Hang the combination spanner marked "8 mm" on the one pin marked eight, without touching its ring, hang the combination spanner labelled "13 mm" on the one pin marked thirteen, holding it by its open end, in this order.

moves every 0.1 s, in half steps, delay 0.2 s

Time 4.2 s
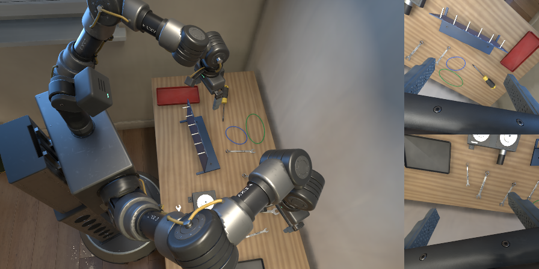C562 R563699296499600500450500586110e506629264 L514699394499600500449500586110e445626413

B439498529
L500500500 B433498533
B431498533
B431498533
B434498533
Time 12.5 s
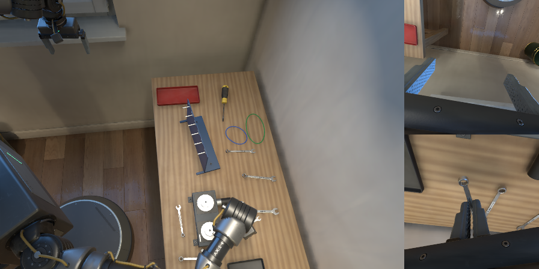C562 R557768300535594500449519584006e507695249 L399693432500600500400500493110e336624408

R423468551460452489500e492418587
R427474553462454490500e485422600
R429478557462452490500e478426614
R432480560462452490500e465424623
R432484565462452490500e450426637
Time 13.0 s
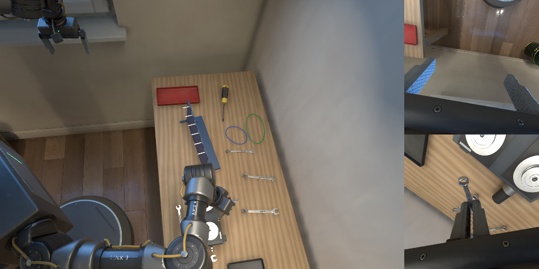C562 R538759312547587487425547546006e504674270 L399693432500600500400500493110e336624408

R433486566463452488500e437430641
R435488567463452488500e434450635
R439490569463454488500e424464632
R441494572462454490500e421480625
R442494575464454491500e420492613
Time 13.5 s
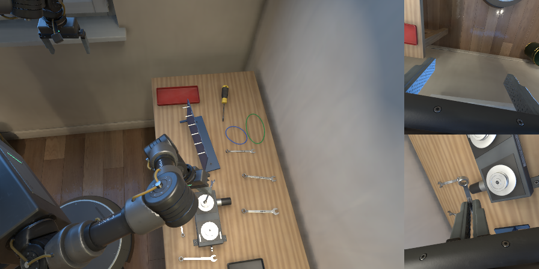C562 R521755329562576482422562494006e489660304 L398693432500600500400500493110e336624408

R442496580465452489500e411494610
R445498582465452489500e407500601
R446500584463452488500e411512592
R449502586465454489500e423522576
R452506590465452489500e425526568
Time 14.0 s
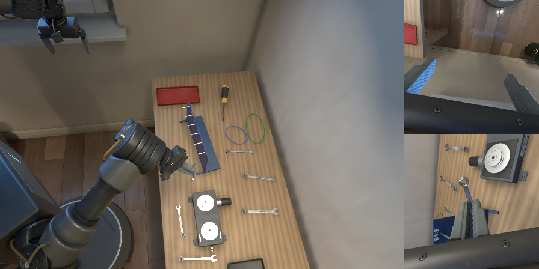C562 R507754349575565488441559445006e467659331 L398693432500600500400500493110e336624408

R454508591465452489500
R454506594464452487500e441534552
R457508597464452487500
R459512601463450488500
R462514605465450489500e458538534
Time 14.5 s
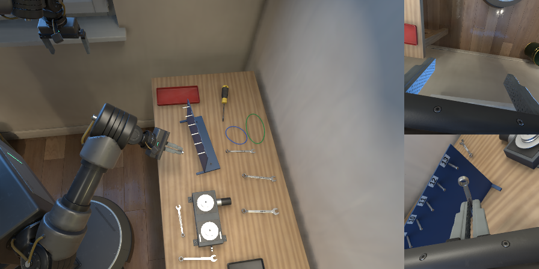C562 R495756372584555501476539411006e450667346 L398693432500600500400500493110e336624408

R467514608465452489500e475544527
R472516608466452488500e493552521
R483516603471458491500e506558517
R493518595477466492500e514558512
R506516572487480495500e513550510
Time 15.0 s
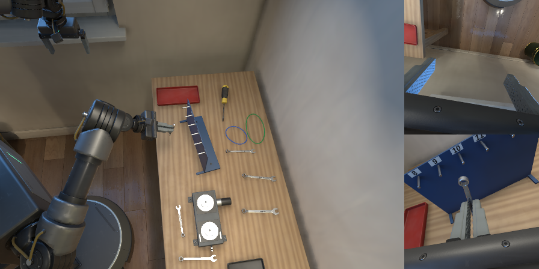C562 R486760401584550521521506402006e444679353 L398693432500600500400500493110e336624408

R509512549e508538507
R509506525e503520504
hold
hold
hold
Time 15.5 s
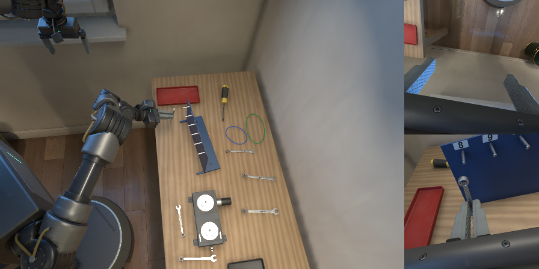C562 R487763412583550525529499404006e445687354 L399693432500600500400500493110e336624408

hold
R513500501
R524500502e523506492
R530500503e528510491
R525500505501500503500e525510493
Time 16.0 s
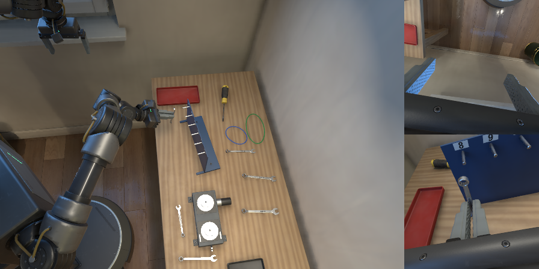C562 R488762412583550525529500404006e447687354 L398693432500600500400500493110e336624408

R517500503e516506495
hold
hold
hold
hold
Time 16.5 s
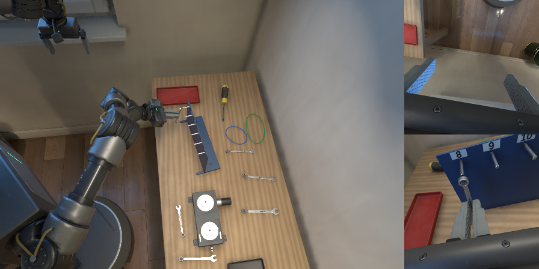C562 R493763413582551525529500404006e451688352 L399693432500600500400500493110e336624408

R508500502
R515500506499500497500e511514497
R519500506e516518495
R520500505e514512496
R519498506e512506495
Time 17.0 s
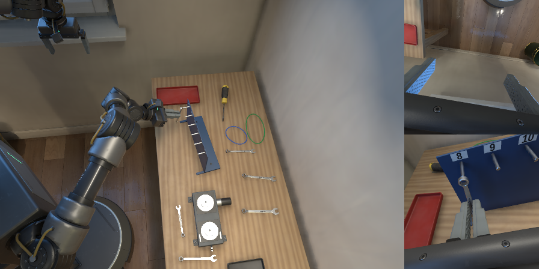C562 R495763414583550525529500404006e452691352 L398693432500600500400500493110e336624408

R518498505
R516500504
R516502504
hold
hold
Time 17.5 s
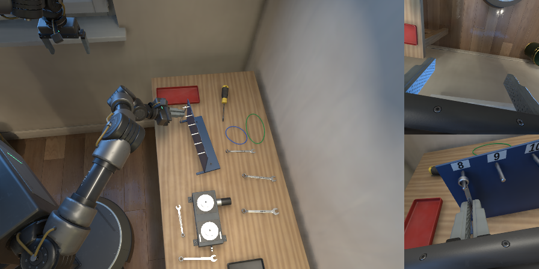C562 R499763415583550525529500404006e454692351 L398693432500600500400500493110e336624408

hold
R500500500500500500518
hold
hold
hold
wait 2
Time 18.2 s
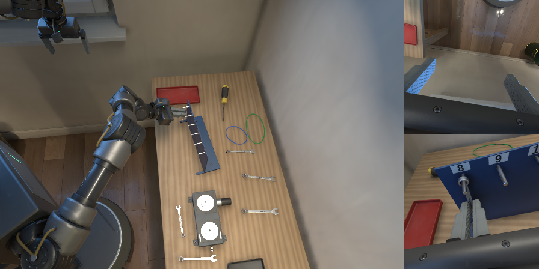C562 R500763415583550525529500404006e455692351 L398693432500600500400500493110e336624408

hold
hold
R497498498
R481492494
R459484486502500501500
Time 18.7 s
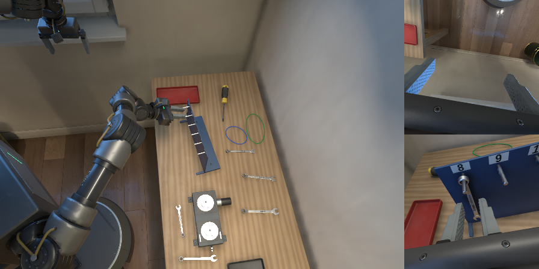C562 R500763415583550525529500404024e455692351 L399693432500600500400500493110e336624408

R439470482505500507500
R431454480510500515526
R446436486520500530500e520408465
R468428491531502543500e550398439
R489428496536504550500e574412422
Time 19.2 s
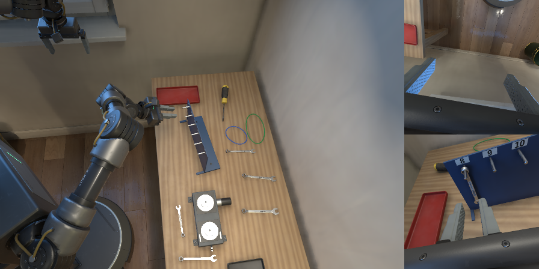C562 R486754412577556530529510405024e455680348 L398693432500600500400500493110e336624408

R498436499538508551500
R509446500540512548500
R513452501543516547500
R522458498541518546500
R528460495542522544500
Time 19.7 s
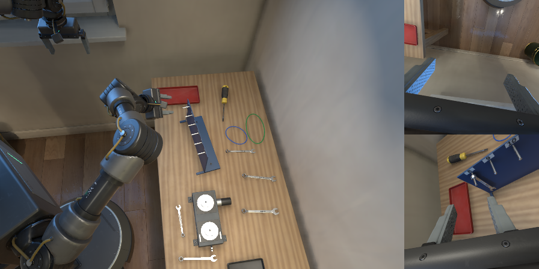C562 R486739411554570546509550414050e474667329 L399693432500600500400500493110e336624408

R539462492541526541500
R545462489539530540500
R556460486538532538500
R561462481537536537500
R570466477536538534500
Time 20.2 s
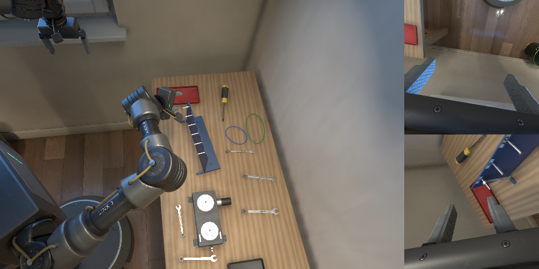C562 R498728408542568561465574442050e490670311 L398693432500600500400500493110e336624408

R575470473534540533500
R583478466532542532500
R589484460531546531500
R594490454529548530500
R596498448528548527500
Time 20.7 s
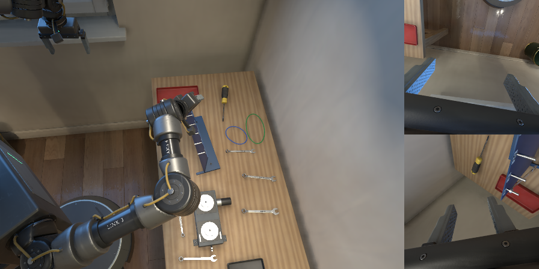C562 R516722401545562564432571479050e499676297 L399693432500600500400500493110e336624408

R598506440526550526500e521524454
R599514434525550525500e517520457
R596520430523550524500e515520460
R593526428521550523500
R588530425518548521500
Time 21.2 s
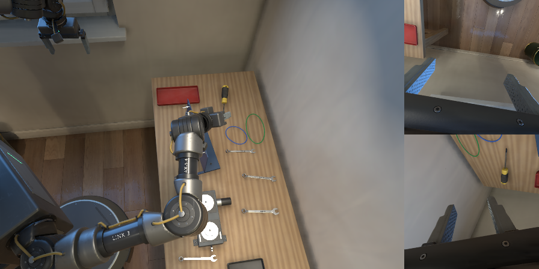C562 R543725385558561554419550531050e504682286 L399693432500600500400500493110e336624408

R584536423516546520500
R582540420516548520500
R577544417514546519500e507520474
R570548416513546519500
R567548414514544517500
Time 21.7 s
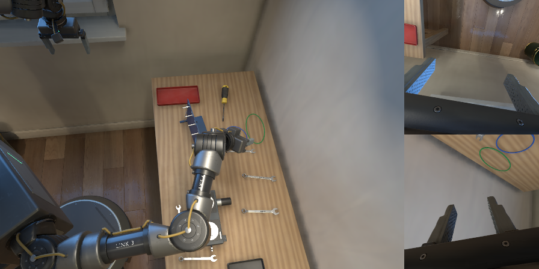C562 R563735365565566537432529568050e507689279 L399693432500600500400500493110e336624408

R563554412512544516500
R562558411511544518500
R555560414511544518500
R551562409510544515500e503524486
R545564411508542514500e501524487
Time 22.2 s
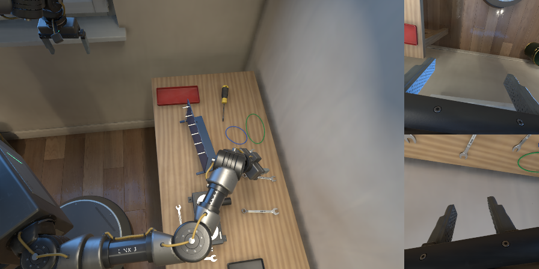C562 R577747345566572521457513589050e508696274 L399693432500600500400500493110e336624408

R542566413508540514500e502528492
R537576418508540514500e504536497
R532584422509538512500e501538498 Le503498495
R525588436509530509500
R517586450505522507500
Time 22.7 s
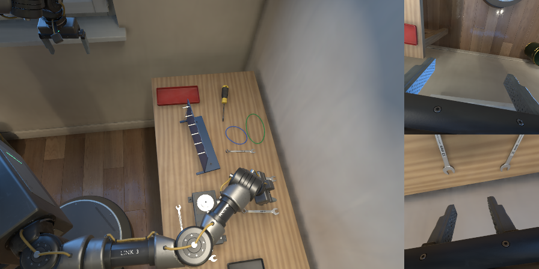C562 R588765324561579504490502599050e509704272 L399693432500600500400500493110e336623409

R512564470503512504500
R504550484
R501526494
hold
R500500500
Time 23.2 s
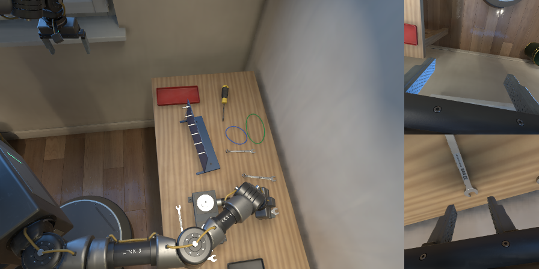C562 R590781316558581500501500600050e508712272 L399693432500600500400500493110e336624407

hold
hold
R513506501
R527514501
R534524501
R533526502
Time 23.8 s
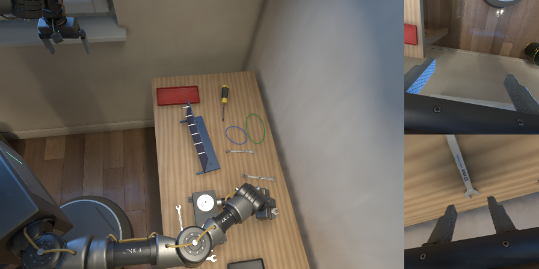C562 R593783316558581500500500600050e508713275 L398693432500600500400500493110e336624407

R527528501
R516526500498498499500
R507522499
R503516499
R500510500501500498500
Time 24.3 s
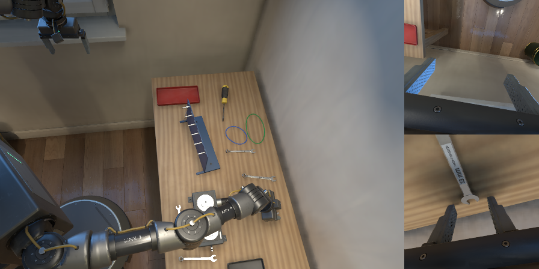C562 R599790316558581500500500600050e506718287 L399693432500600500400500493110e336624407

hold
hold
R500502500500500500460
R500502500499500502460
R500502500499500502460
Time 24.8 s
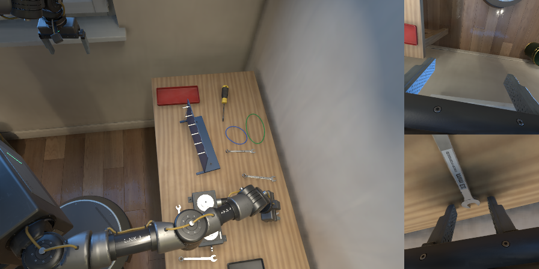C562 R599790316559581500499500600047e506719286 L398693432500600500400500493110e336624407

R501502498500500500461
hold
hold
hold
hold
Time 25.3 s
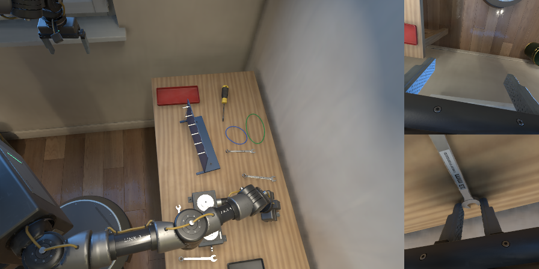C562 R599790316559581501499500600027e506719286 L398693432500600500400500493110e336624407

R500480500
R497454501
R491422504496496500500
R477406508489488499500
R462406515476474498500e510434462
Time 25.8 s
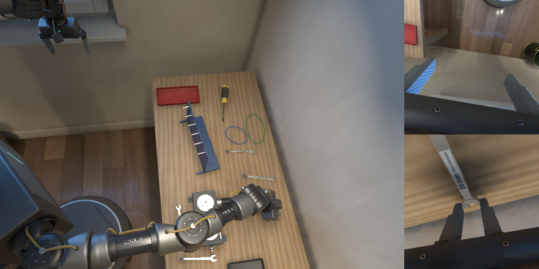C562 R598783316559581500498501600027e507714282 L399693432500600500400500493110e336624407

R448418519465462497500e506438464 Le503500499
R438436525457454494500e501444473
R434452523456452493500e501460478
R435458526457452494500
R432464526456452496500
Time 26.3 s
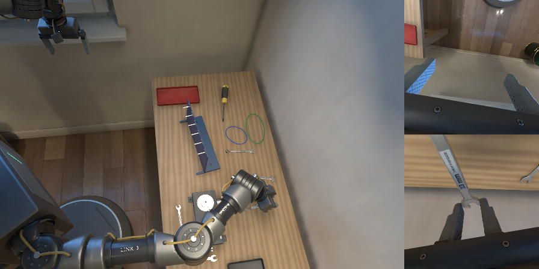C562 R584763322564577497465533588027e509700273 L399693432500600500400500493110e336624407

R431468528455452495500
R433472529456452493500e495460513
R433476529456452493500e491446520
R431480528455452495500e486434529
R432482526456452496500e486440533
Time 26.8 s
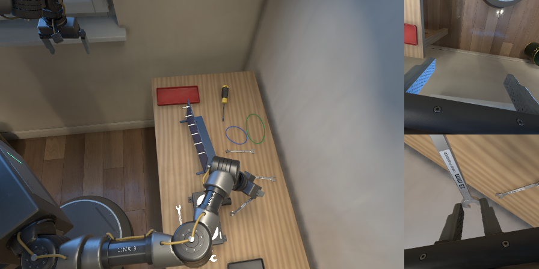C562 R568755329570571497439562548027e508691274 L399693432500600500400500493110e336624407

R434486527457452494500e483444534
R431490528457452494500e482450540
R431494528456454493500e482460540
R431496528457454494500e484470541
R433502529457452494500e478464547
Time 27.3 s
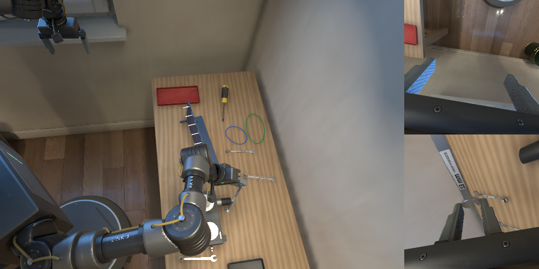C562 R551752336575567500433574495027e503677282 L399693432500600500400500493110e336624407

R434504527457452494500e475464553
R434508527456454493500
R431510528457454494500
R433516529457452494500e467476562
R434518527457454494500e464476565
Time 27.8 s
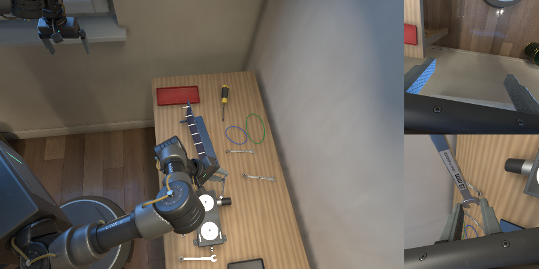C562 R535754342576564507448567447027e498671294 L398693432500600500400500493110e336624408

R433520529457454494500e466488566
R431526530457452494500e470502561
R431530528457452494500
R432536526457452494500e458506571
R431538528457454494500e451504576
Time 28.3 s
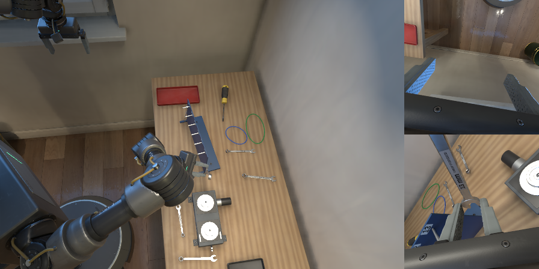C562 R517761350575564515486538409027e490669310 L398693432500600500400500493110e336624407

R433546529458454493500e453516575
R439554528460454494500e464534565
R456570526463458496500
R480578523472468496500e504568530
R500570516485482498500e516570512
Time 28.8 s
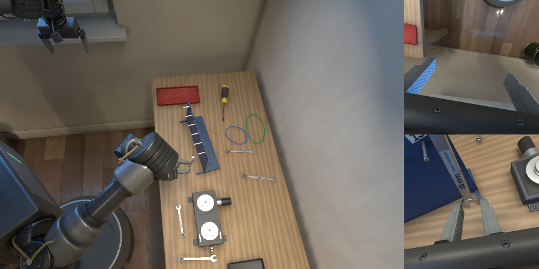C562 R503775357572566521524504403027e480675327 L398693432500600500400500493110e336624407

R509554512e513552505
R509528505e506526501
Re503510499
hold
hold
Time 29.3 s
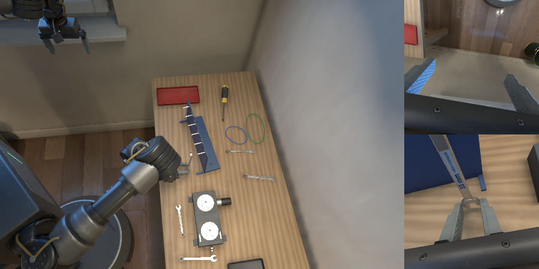C562 R504784359571567522529500404027e482686329 L398693432500600500400500493110e336624407

hold
R510504503
R518506505503500499500
R522506506
R521504507e522510478
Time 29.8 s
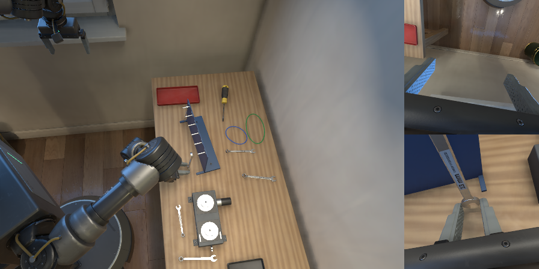C562 R506785360571567522529501404027e484686328 L398693432500600500400500493110e336624407

R521502507500498500500e527514472
R519500506e524512474
R519498504e519508479
R516498504
R516498504
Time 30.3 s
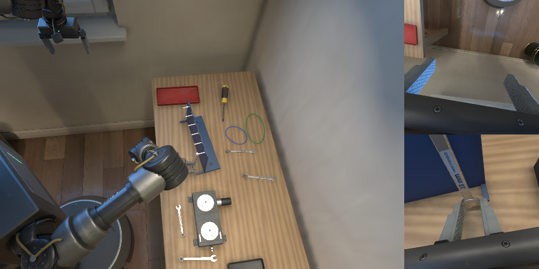C562 R511785361571567523530501404027e489689323 L399693432500600500400500493110e336624407

R515502506e514512483
R514504503e514514483
R512506502e514516483
Re508510491
R502500501
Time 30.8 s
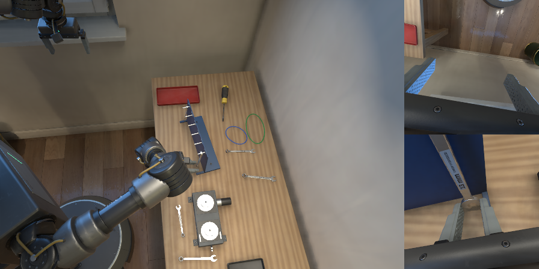C562 R515786362571567523530501405027e492691319 L399693432500600500400500493110e336624407

hold
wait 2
R500500500500500500513
hold
R500500500
hold
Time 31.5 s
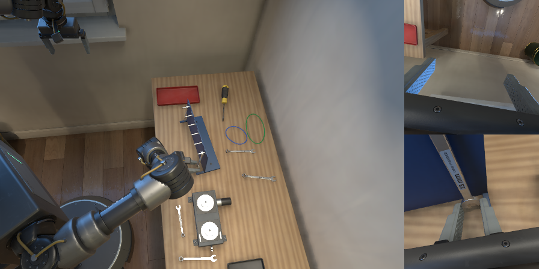C562 R515786362571567523530501405029e492692318 L399693432500600500400500493110e336624407

hold
hold
R492496498
R477490492
R458482488
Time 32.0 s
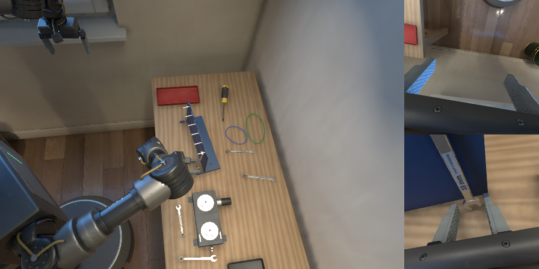C562 R515786362571567523530501405040e492692318 L399693432500600500400500493110e336624407

R445474483e472476533
R436470483e454458550
R433468481e432444565
R437470481e422442566
R448474482e428448554
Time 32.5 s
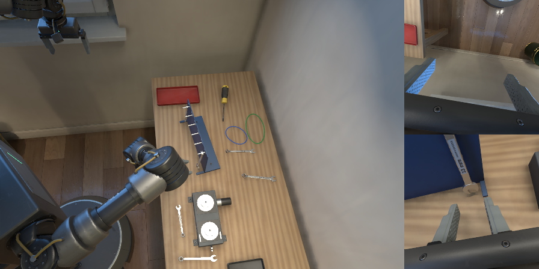C562 R503781359571567524530502405040e483684328 L399693432500600500400500493110e336624407

R467484486e444466538
R484492491
hold
hold
hold
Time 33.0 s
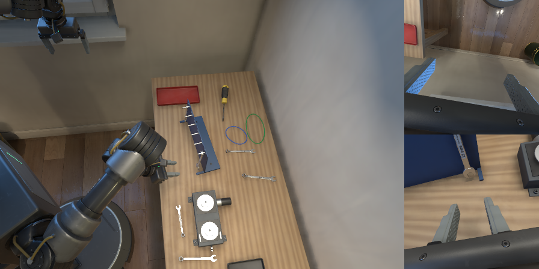C562 R493776356571567523530501405040e472677336 L398693432500600500400500493110e336624407

hold
hold
hold
R500500500
hold
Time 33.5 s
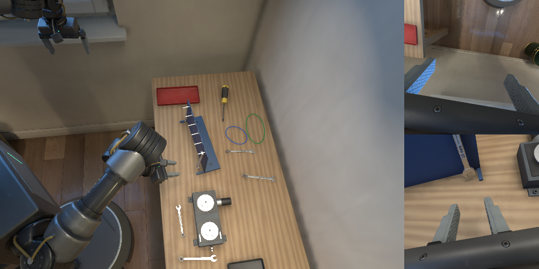C562 R493776356571567523530501405040e472677336 L398693432500600500400500493110e336624407

hold
hold
hold
hold
hold
